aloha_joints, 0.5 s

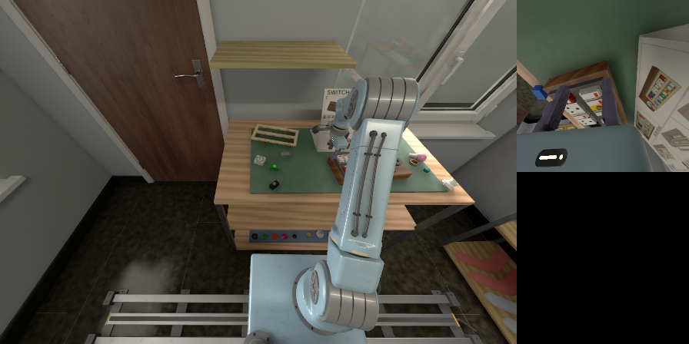R joints 9 39 -8 88 -11 63 53, 611 -137 103, 0 0 -100, 100 2 0, 51. Torso joints 414. Base. Camera 17 186 637, 64 1 -77, 2 -100 0
[0.156, 0.683, -0.138, 1.530, -0.190, 1.097, 0.927, 0.71, 0.414, 0.000, 0.000, 0.000]

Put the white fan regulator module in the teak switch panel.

[-0.084, 0.675, -0.172, 1.591, -0.134, 1.037, 1.284, 0.71, 0.414, 0.000, 0.000, 0.000]
